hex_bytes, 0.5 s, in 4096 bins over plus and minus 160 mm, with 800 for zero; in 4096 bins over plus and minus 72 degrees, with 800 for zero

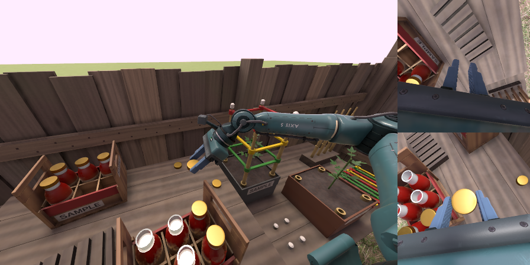R -15 313 332, -67 74 -4, -7 -1 100, 45. L -429 284 128, 0 100 0, -33 0 -94, 20. Base. Camera 564, 0 50 86, 100 0 0

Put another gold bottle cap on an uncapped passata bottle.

8B53108999F78035CBAE5800800800800800800D25800800800
